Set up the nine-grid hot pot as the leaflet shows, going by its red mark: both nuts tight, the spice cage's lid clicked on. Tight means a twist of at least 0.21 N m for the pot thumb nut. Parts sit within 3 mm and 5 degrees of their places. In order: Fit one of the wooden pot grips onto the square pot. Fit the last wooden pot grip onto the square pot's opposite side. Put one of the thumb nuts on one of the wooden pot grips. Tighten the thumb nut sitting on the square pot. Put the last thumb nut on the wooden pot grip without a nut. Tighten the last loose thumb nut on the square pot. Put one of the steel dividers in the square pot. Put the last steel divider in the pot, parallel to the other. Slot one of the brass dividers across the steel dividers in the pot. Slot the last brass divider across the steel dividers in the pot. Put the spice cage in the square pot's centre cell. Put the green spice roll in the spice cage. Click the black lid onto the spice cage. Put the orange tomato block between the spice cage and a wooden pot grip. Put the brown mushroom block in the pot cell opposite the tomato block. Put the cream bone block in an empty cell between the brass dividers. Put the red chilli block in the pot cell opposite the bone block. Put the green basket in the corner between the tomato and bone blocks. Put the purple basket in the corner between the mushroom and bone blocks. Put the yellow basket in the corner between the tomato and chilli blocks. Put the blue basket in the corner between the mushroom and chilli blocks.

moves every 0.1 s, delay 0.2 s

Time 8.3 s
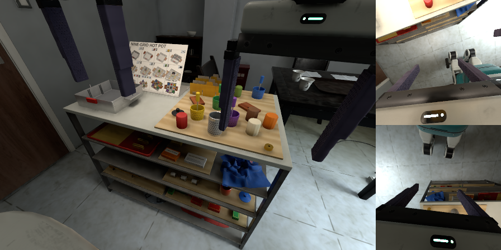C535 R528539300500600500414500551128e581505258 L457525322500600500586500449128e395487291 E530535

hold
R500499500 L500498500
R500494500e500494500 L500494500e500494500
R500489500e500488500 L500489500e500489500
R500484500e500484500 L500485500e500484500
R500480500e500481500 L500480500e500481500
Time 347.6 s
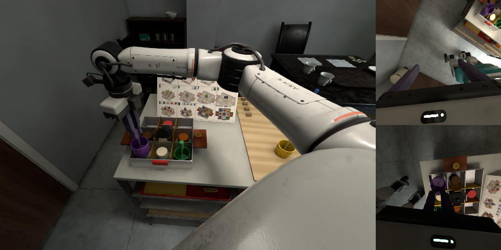C545 R451605344500600499530501595016e526540337 L398520235500600500582500557128e401483167 E466545

R500517500
R500511500
R500507500
hold
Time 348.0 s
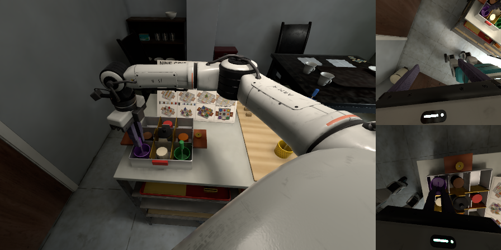C545 R451614344500600499530501595016e526544337 L398520235500600500582500557128e401483167 E466545

hold
R500501500500500500516
hold
hold
hold
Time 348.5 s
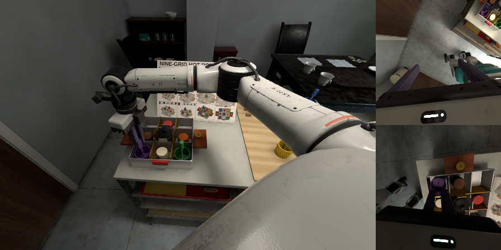C545 R451615344500600500530500595016e526544337 L398520235500600500582500557128e401483167 E466545

hold
hold
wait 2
R500492500
R501482500
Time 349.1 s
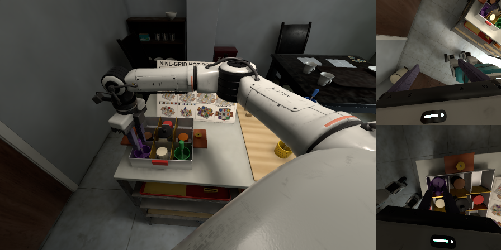C545 R451616344500600499530501595032e526544337 L398520235500600500582500557128e401483167 E466545

R504472500
R509467500500500500512
R522473501500501500500
R535485502500502500500
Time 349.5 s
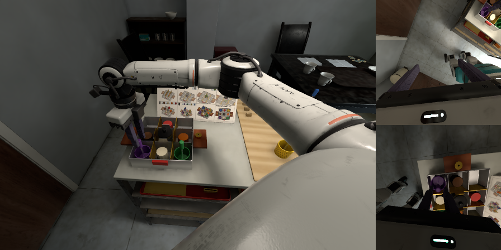C545 R452606344500600500530500595032e528539338 L398520235500600500582500557128e401483167 E466545

R545494502500503500500
R550498502499503499500
R551500502499503499500
R551501502499503499500
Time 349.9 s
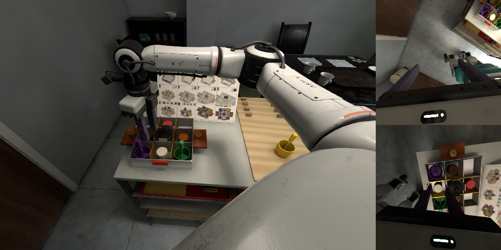C545 R469600345499600500534500594044e547537341 L398520235500600500582500557128e401483167 E466545

R552501502499503499500
R552500502500503499500
R551500502500503499500e548496487
R551500502499503500500
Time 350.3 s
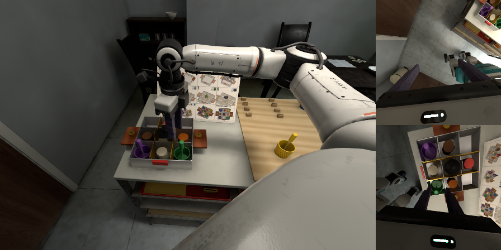C545 R492600346499600500538500593044e570538338 L398520235500600500582500557128e401483167 E466545

R551501502499503500500
R551501502499503499500
R551500502500503499500
R551500502500504499500
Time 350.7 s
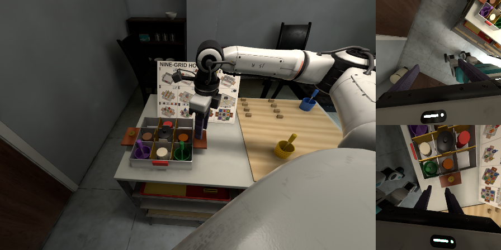C545 R515601347499600500542501591044e591537329 L398521235500600500582500557128e401484167 E466545

R551500502500504499500
R552500502499503499500
R552500502499503499500
R551500503500503499500
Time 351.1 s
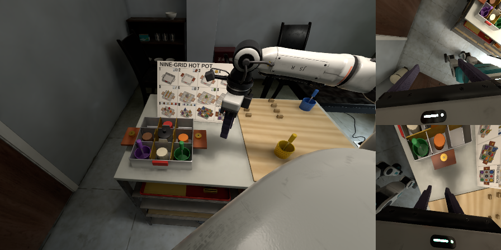C545 R538601348499600500547500588044e608536314 L398520235500600500582500557128e401484167 E466545

R551500502500503500500
R551500502500503500500
R551500502500503499500e517498467
R551500502500503499500e513501470
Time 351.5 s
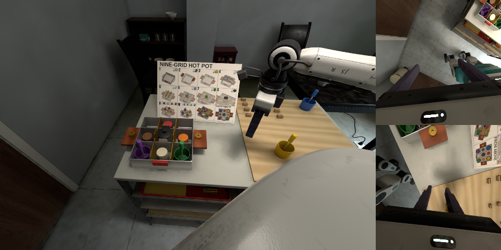C545 R561601349499600500551501586044e619534298 L398520235500600500582500557128e401484167 E466545

R551500502500503499500e511500471
R550500502500504499500e508498475
R546500502e506500480
R540499502500502500500
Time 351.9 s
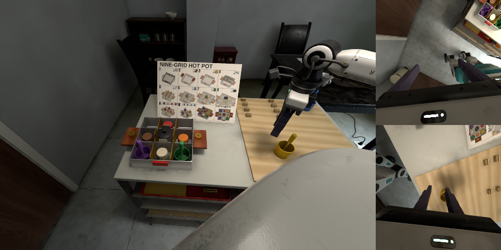C545 R584601350499600500555500583044e624533285 L398521235500600500582500557128e401484167 E466545

R529499502500502500500
R518500501500502499500
R508500501
R503500500
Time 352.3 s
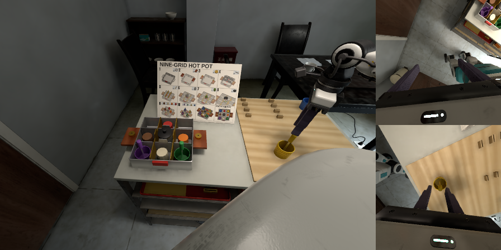C545 R599601350499600500558501582044e625533280 L398521235500600500582500557128e400484167 E466545

hold
hold
R499501500
hold
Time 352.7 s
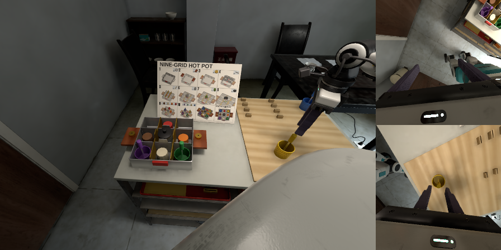C545 R601601350500600500558500581044e626533280 L398521235500600500582500557128e401484167 E466545

hold
hold
R499509501
R499519501
R500527501
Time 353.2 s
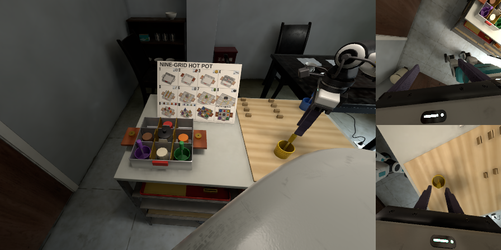C545 R601602351500600500558500581044e626533280 L398521235500600500582500557128e401484167 E466545

R500529501
R500522500
R500512500
R500505500
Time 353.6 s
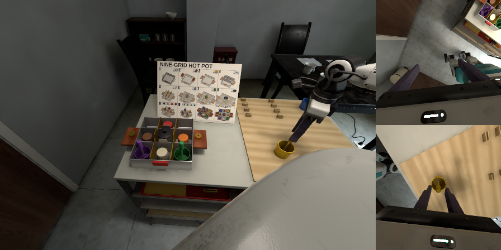C545 R600613351500600499558501581044e625533282 L398521235500600500582500557128e400484166 E466545

hold
hold
R500500500500500500463
hold
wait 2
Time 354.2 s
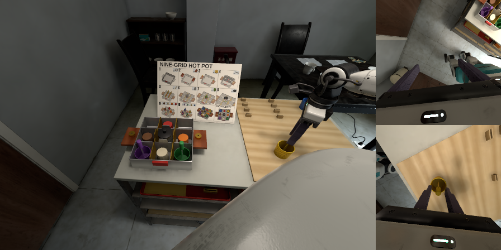C545 R600615351500600500559500581044e625533282 L398521235500600500582500557128e401484167 E466545

hold
hold
hold
hold
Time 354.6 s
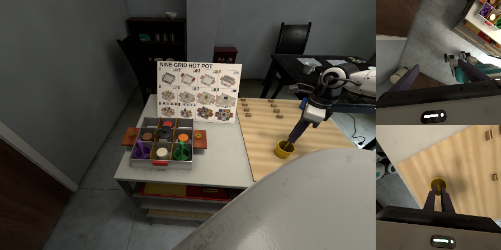C545 R600615351500600500559500581016e625533282 L398521235500600500582500557128e401484167 E466545

R499493500e501503497
R496486501
R486480504
R475479507500499500500
R463483511
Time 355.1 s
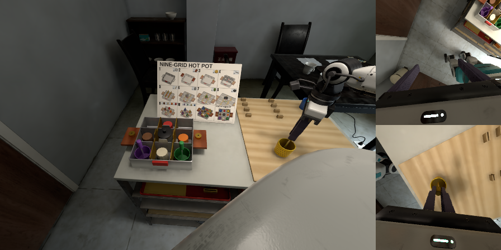C545 R597610352500600500559500581016e625533282 L398520235500600500582500557128e400484167 E466545

R455488514
R451491514500499500500
R450491515500499500500
R451490515
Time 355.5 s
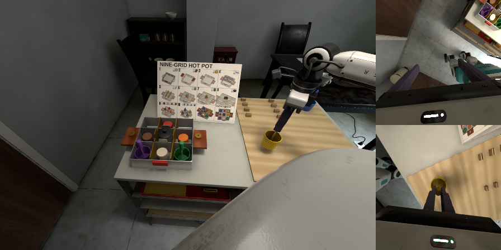C545 R579604357500600500557500582016e621534295 L398521235500600500582500557128e401484166 E466545

R451491515500499500500
R451491514
R451491514
R451491515501499501500
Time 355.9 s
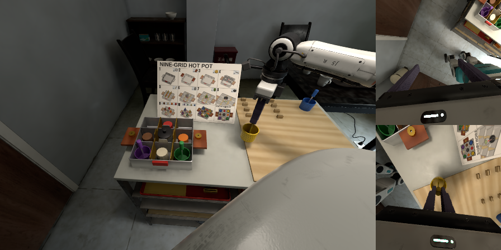C545 R556600364501600499556500583016e610536312 L398521235500600500582500557128e401484166 E466545

R451490515e467499532
R451490514500499500500e464497531
R451491514e460497529
R451491515e459498525
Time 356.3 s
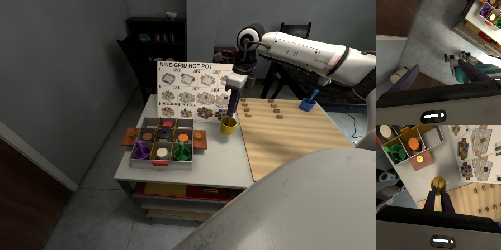C545 R534596370500600500555500583016e595536327 L398521235500600500582500557128e400484166 E466545

R451491515501499501500e457497521
R451493514e456495518
R452494514501499500500
R454495514
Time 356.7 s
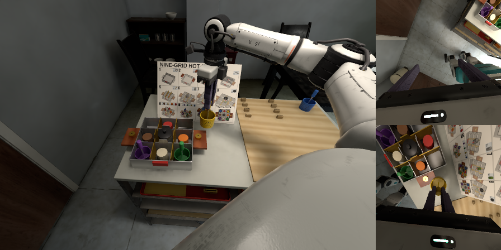C545 R512592377500600499555500584016e575534337 L398521235500600500582500557128e401484166 E466545

R459497512
R471498509
R483498506501499501500
R493499503
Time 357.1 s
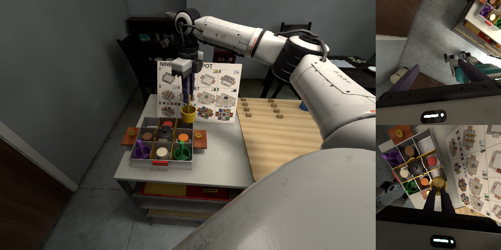C545 R495590382501600499554500584016e556533341 L398520235500600500582500557128e401483167 E466545

hold
R500501500
hold
hold
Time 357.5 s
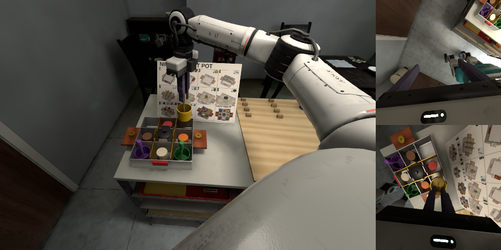C545 R493590382500600500553500584016e555533341 L398520235500600500582500557128e401483167 E466545

hold
R500503500
R500507500
R500516500
R500524500
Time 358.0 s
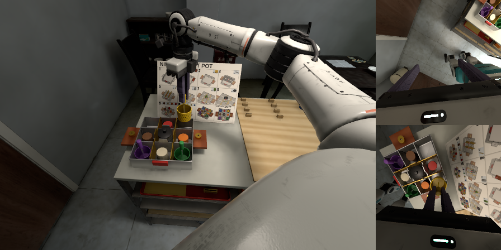C545 R493592382500600500553500585016e555533341 L398520235500600500582500557128e401484167 E466545

R500529500
R500530500
R500529500500501500500
R500528500
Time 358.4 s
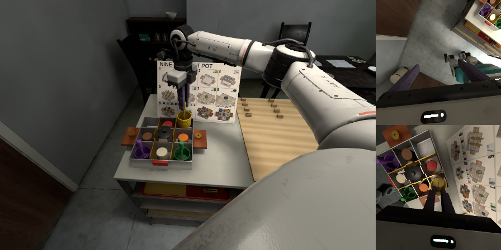C545 R493604382500600500553500584016e555539341 L398520235500600500582500557128e401483167 E466545

R500524500500500500500
R500518500
R500511500
R500506500
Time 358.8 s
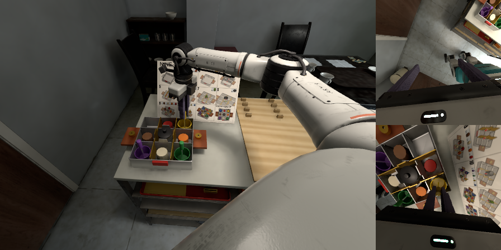C545 R493614382500600500554500584016e555543340 L398520235500600500582500557128e401483166 E466545

hold
hold
hold
R500500500500500500516
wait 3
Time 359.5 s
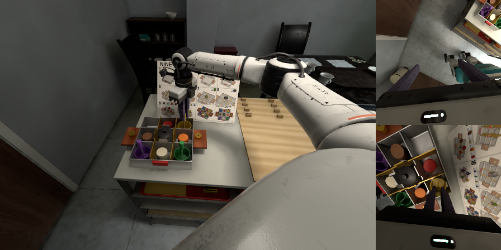C545 R493616383500600500554500584016e555544340 L398520235500600500582500557128e401484167 E466545

hold
hold
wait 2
R500494500
R500486500
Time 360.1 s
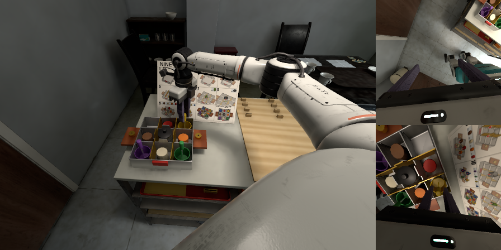C545 R493616383500600500554500584032e555544340 L398520235500600500582500557128e401484167 E466545

R501476499
R505471498500500500512
R513474495
R521483491
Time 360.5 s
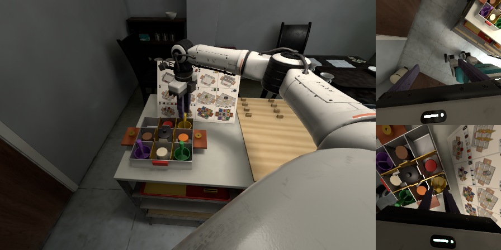C545 R493608382500600500554500584032e555541341 L398520235500600500582500557128e401484167 E466545

R530492488
R536499486
R536503486
R531503487
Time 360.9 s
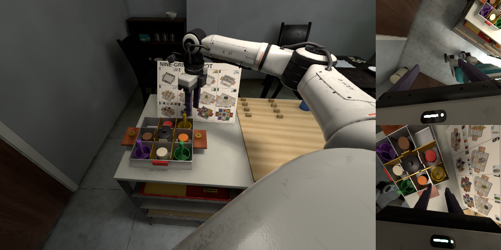C545 R506602377500600501554500584044e571538338 L398520235500600500582500557128e401483167 E466545

R522502491
R513501495
R506501497
hold
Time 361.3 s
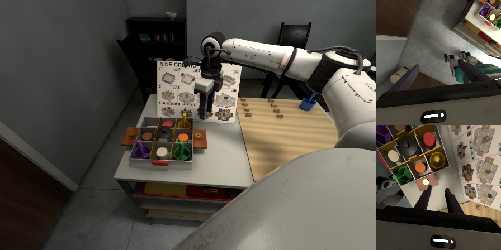C545 R516603373500600500554500584044e581539334 L398520235500600500582500557128e401484167 E466545

hold
hold
B501500502
B504500509
B507500519
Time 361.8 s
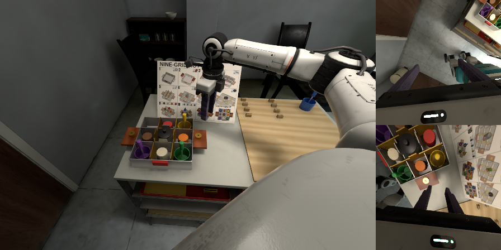C545 R517603373500600500554500584044e581539334 L398520235500600500582500557128e401484166 E466545

B511500529
R499500500 B515501539
L499500499 B519501547
R498500500 B521501555
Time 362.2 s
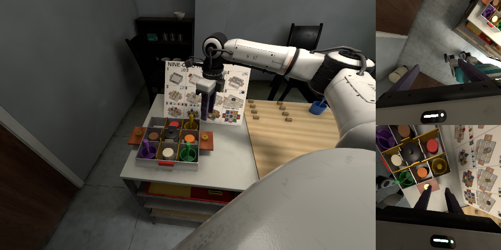C545 R517603373500600500554500584044e579539336 L398520235500600500582500557128e401484166 E465545

B524501562
B526502567
B528502571
R499500501 B529502575
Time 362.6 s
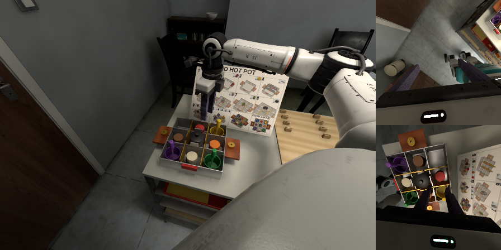C545 R516603373500600500554500584044e577539338 L398520235500600500582500557128e401484165 E466545

B529502577
B530502578
R500499499 L500500499 B530502577
B529502575
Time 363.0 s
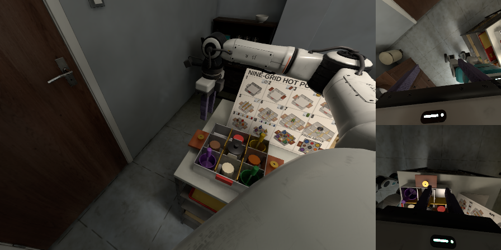C545 R516603373500600500554500584044e576539338 L398520235500600500582500557128e401484164 E466545

B527502571
B526502567
B524501562
B521501555
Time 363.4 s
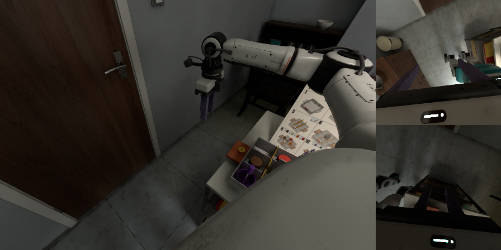C545 R516603373500600500554500584044e577539337 L398520235500600500582500557128e401484165 E466545

R501500500 B518501547
L501500500 B515501538
B511500529
R501500500 B507500520
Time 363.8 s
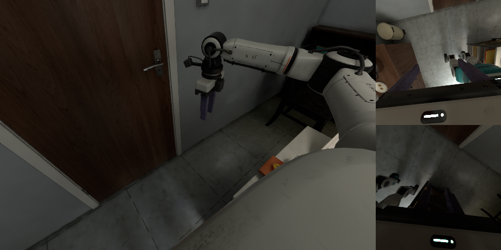C545 R517603373500600500554500584044e579539336 L398520235500600500582500557128e401484165 E466545

R502500500 B504500510
R502500499 L501499500 B499500502
B493500499
B485500499
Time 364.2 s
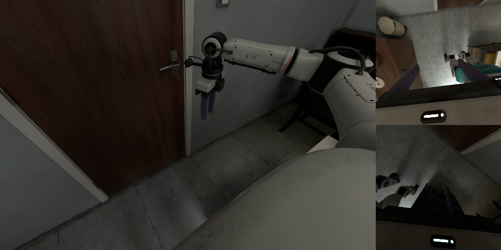C545 R517603373500600500554500584044e582539334 L398520235500600500582500557128e401484166 E466545

B478500499
B471500499
L500500499 B465500499
B459500498
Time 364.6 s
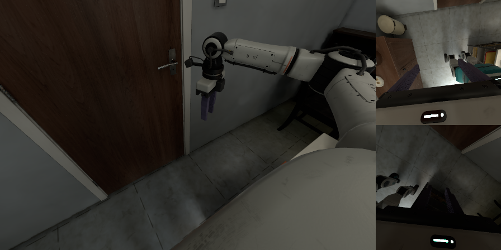C545 R517603373500600500554500584044e583539332 L398520235500600500582500557128e402483165 E466545

B454500498
B448500498
B444500497
B440500497
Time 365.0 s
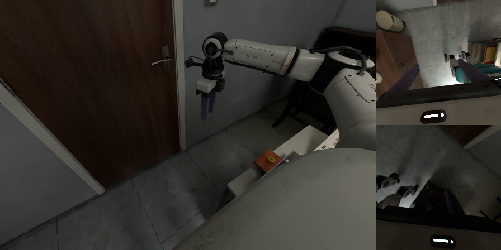C545 R517603373500600500554500584044e583539331 L398520235500600500582500557128e402483164 E466545

B436500497
B433500497
B432500497
B431501497
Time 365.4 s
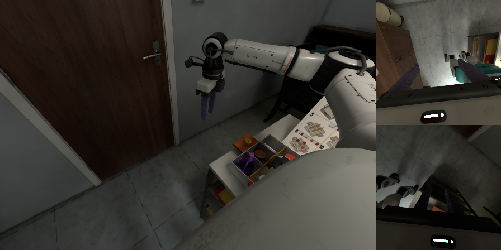C545 R517603373500600500554500584044e584539331 L398520235500600500582500557128e403483163 E466545

B431501496
B431500496
B432500497
B433500497
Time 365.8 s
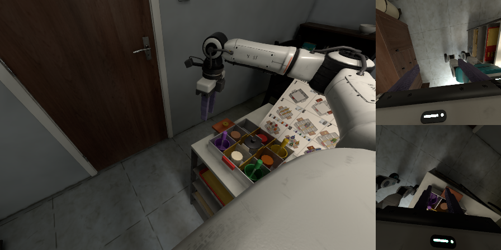C545 R517603373500600500554500584044e584539331 L398520235500600500582500557128e403484164 E466545

B436500497
B440500497
B443500497
B448500498
